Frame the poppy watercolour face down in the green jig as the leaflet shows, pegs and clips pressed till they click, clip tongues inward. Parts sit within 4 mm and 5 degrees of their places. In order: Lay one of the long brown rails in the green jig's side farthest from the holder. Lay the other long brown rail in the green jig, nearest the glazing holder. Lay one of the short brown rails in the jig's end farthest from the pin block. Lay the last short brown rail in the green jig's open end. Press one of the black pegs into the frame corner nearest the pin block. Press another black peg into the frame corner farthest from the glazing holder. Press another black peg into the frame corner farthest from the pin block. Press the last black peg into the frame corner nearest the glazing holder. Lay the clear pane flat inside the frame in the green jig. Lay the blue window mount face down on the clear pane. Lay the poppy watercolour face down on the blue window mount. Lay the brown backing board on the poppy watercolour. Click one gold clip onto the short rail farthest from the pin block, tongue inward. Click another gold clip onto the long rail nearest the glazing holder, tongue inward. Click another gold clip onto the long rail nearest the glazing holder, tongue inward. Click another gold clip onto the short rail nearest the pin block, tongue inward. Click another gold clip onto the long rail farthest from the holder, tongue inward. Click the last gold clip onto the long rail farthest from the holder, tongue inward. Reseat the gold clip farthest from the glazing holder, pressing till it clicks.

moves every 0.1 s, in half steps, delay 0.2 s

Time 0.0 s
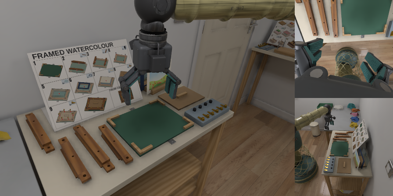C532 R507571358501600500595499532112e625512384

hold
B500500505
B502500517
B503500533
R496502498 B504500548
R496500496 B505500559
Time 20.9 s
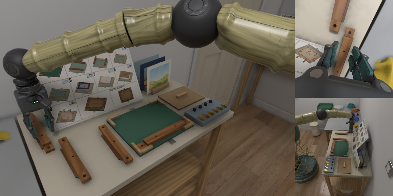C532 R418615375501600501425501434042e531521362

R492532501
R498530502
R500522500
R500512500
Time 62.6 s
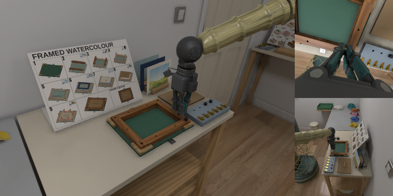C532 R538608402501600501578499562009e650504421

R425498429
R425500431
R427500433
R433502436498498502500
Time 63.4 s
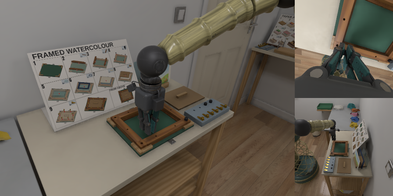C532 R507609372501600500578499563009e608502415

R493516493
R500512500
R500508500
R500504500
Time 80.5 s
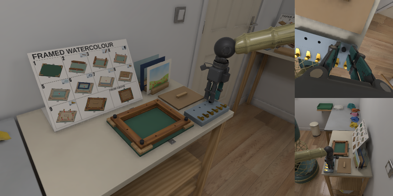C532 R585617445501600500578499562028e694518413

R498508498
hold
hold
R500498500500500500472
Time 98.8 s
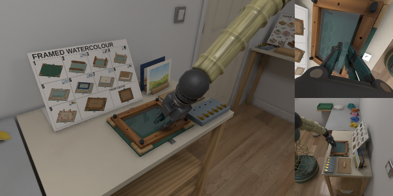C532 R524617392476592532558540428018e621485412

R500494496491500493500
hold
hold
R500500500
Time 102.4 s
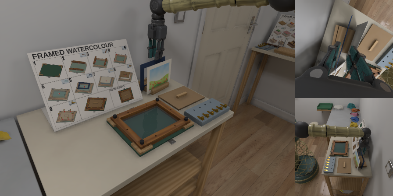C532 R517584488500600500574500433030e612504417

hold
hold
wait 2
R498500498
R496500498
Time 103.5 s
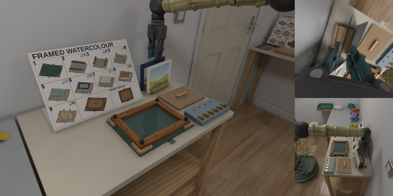C532 R516584488500600500574500433030e612504417

R496534496
R498522498
R502510498
R500502498
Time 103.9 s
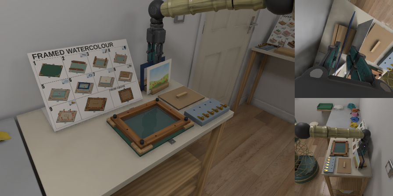C532 R516590487501600500575499433030e610507418

hold
R498498498500500500470
hold
R500498498
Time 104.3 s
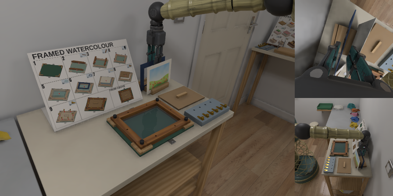C532 R516591487501600500575499433030e610508418

hold
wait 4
R502500500
hold
hold
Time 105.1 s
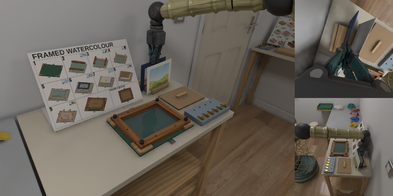C532 R516591487501600500575499433001e611508418

R502500500
hold
R502494500
R500462500
R498424500
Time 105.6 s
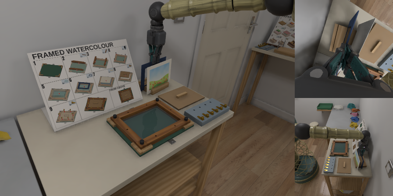C532 R516591487501600500575499433001e611508418

R498398498
R496392496
R496392498
R498392496500500500500e494452482
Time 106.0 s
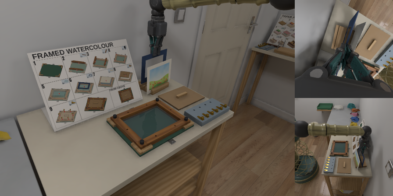C532 R516574487501600500575499433001e612500416

R500396482502502504500e516442482
R502408464509502507500
R506442441515502511500
R508480421518502516500
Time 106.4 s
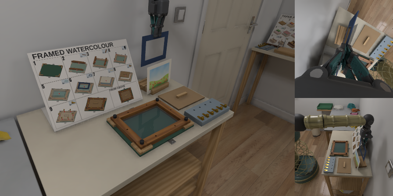C532 R516554486500600501574501433001e613491413

R509502409520504520500
R510510400522504522500
R509518393524504522500
R511526390524504522500
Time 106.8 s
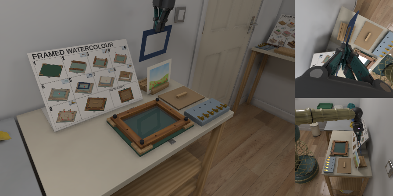C532 R518548468487598518571522433001e639476410

R510534395522504522500
R508542399522504522500
R506548403522502522500
R506552403522502522500
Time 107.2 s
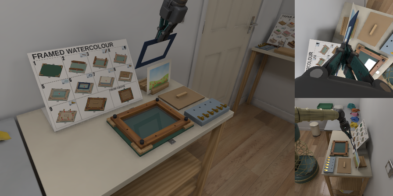C532 R521553448474590534564543436001e650470406

R507558407520504520500
R505564411520504520500
R504568415520502520500e479544528
R502568417522502522500e468562537
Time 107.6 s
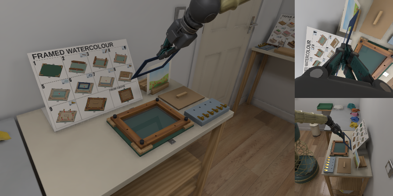C532 R523565427461577550554563444001e653467404

R500572420520502522500e450570541
R498574422520502522500
R499576428520502520500
R499576434518502518500
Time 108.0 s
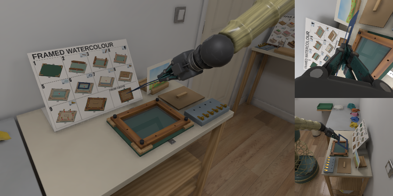C532 R524580408451562561542579455001e646478411

R499570446516502515500
R498560460513502513500
R499548472509502509500
R500534484
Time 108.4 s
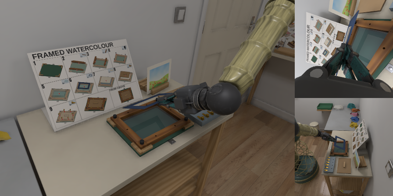C532 R524596394444546569529589465001e627495417

R499522494502500500500
R500514498502500500500
R500508500
hold
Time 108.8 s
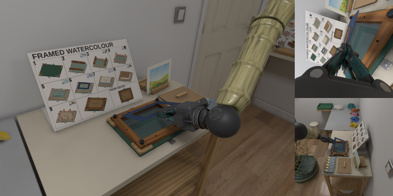C532 R524604390442540571525591469001e618504418

hold
hold
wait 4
R505512506501500506500
R507526509499500510500
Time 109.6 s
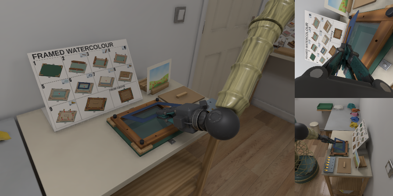C532 R524605390443540571525592469001e617505419

R503530508499500508500
R498524504502500504500
R498516502
R502508504504500502500
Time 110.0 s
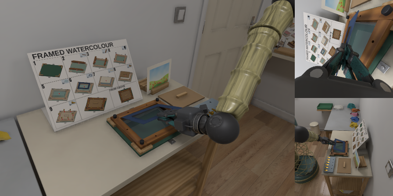C532 R525609392441538571521593468001e618510420

R500508504506500499500
R496512502508500497500
R492514501508502497500
R494514501506502501500
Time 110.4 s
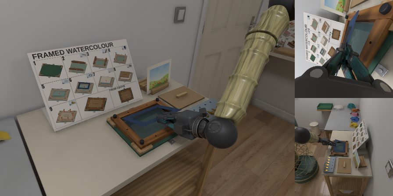C532 R524613392440534572521594472001e615513420

R498512502504500504500
R500508502
R498504500502500502500
R496502500500500500512
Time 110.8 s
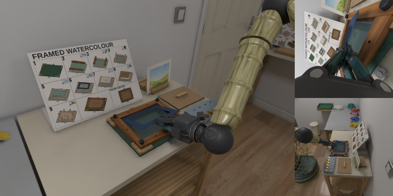C532 R523615393440531574520595476001e612515420

R498500500500500500500
hold
R500500500
R498500500498500498500
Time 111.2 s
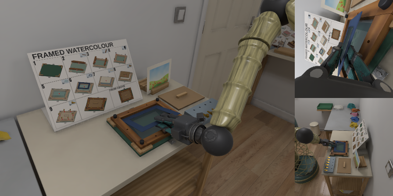C532 R523616393440530574519595477018e611516420

R498506502482500486500
R500510504467500473500
R500508502459500468500
R498504500456500466500
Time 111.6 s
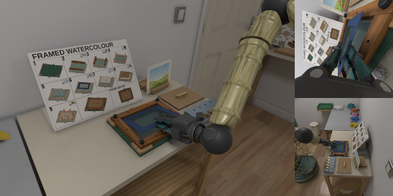C532 R523617393443541572526591469018e615511420

R498498498456500464500e537430488
R500494496456500466500
R504494496459500470500
R503496494463500474500
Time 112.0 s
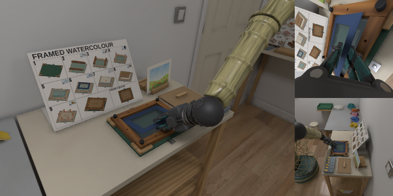C532 R523618393458573554546568443018e622497417

R503496494470500477500
R505496493476500480500
R505494493480498484500
R504492496483498488500
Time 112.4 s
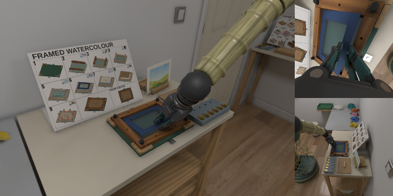C532 R524617392474591534556543429018e623487414

R500494496
hold
R500500498500500498500
R500500500
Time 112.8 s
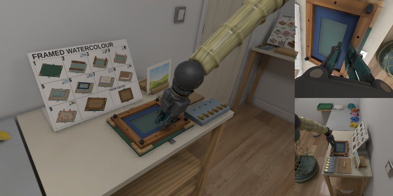C532 R525616391480595525560532426018e623485413

hold
hold
hold
R500480500
R500458504
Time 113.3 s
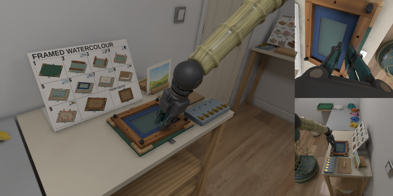C532 R525616391481595525560531426018e622485413

R501444530498500498500
R502442560496498496500
R502448580493496495500
R501454590493496493500e545504506
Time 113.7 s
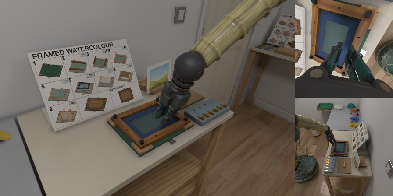C532 R525607396482595524560530426018e630480411

R499456595495494492500
R502460596495494492506
R504460596493496493500
R504462596493496493512
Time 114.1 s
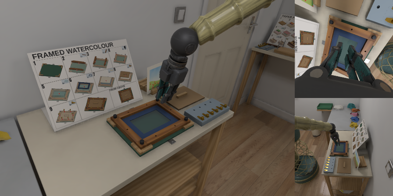C532 R525596415486597518565523427018e638481412

R504466598495496492500
R504468598495496492500
R502470596493496493500
R502472598493496493500
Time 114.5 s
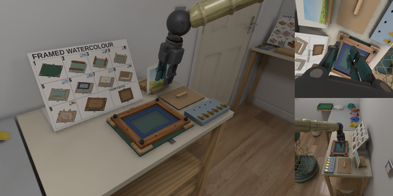C532 R525588437491599512568515428030e641485414

R502476600493494495500
R502478600493494495500
R502484598495496492500
R501486592495496492500
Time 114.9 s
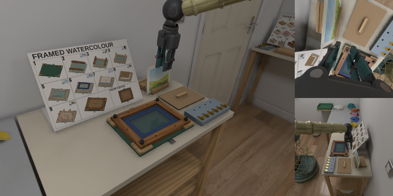C532 R525582459495600505572507431030e636491417

R502496576495496494500
R502506558498496496500
R499514530
R499516508
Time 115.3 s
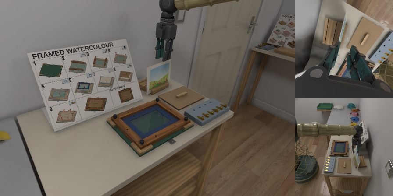C532 R526580476499600500574501432030e629496418

R500514500
R500508498
hold
hold
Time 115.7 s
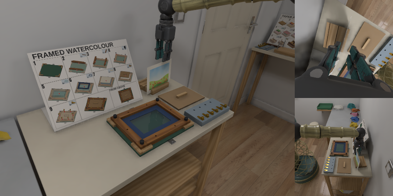C532 R526584480500600500575500433030e626499418

hold
hold
hold
R496520496
R493538495498502498500
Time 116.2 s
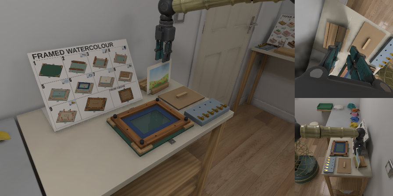C532 R525584480500600500574500433030e626499418

R496538496
R498522500500500500500
R502508498
R500500496
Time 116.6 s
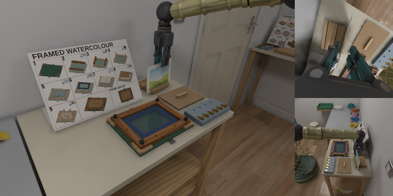C532 R525591480501600499574499433030e624503419

hold
R498500498500500500470
hold
hold
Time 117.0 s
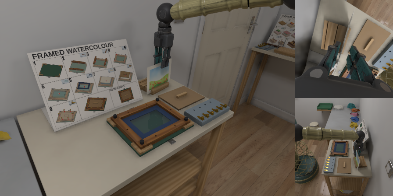C532 R525591479501600500574499433029e624503419

hold
hold
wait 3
R500460500
R497424494502500500500
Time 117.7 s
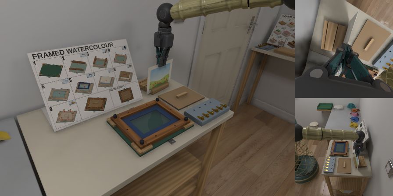C532 R525591479501600500574499433000e624503419

R499426466509502507500
R501456434517502512500
R503482413524504518500
R500500401524504522500
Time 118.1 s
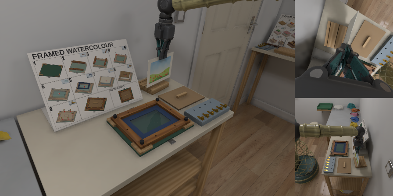C532 R525579475497600505573505432000e633493417

R500510398524504524500
R500512398524504524500
R504516397526504523500
R502520397526504523500
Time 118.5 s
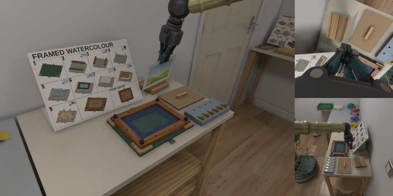C532 R525579457484596522569527433000e645485414

R500522398524504524500
R498526400524504524500
R498532402524504524500e495528513
R496532404525504526500e484548522
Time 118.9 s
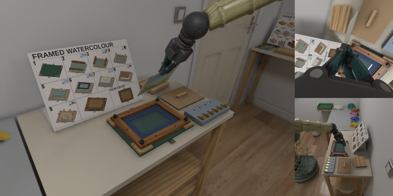C532 R526584432466583544558555440000e651479411

R495534408527504527500e467558527
R491536408529504527500e443564530
R487540407529502527500e418572528
R487542411527502525500e402578524
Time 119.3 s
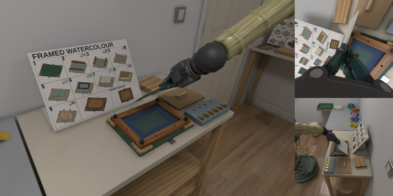C532 R526591413455568558546573450000e648487415

R491540427522504524500
R493538446518502518500
R493532469511502511500
R497526486506502503500
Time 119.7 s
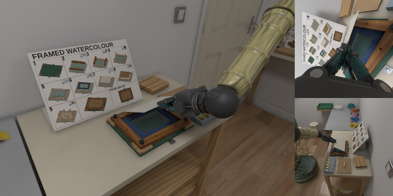C532 R524600393444544570528590466000e625505420

R498516496
R500510500
R500506502500500500500
hold
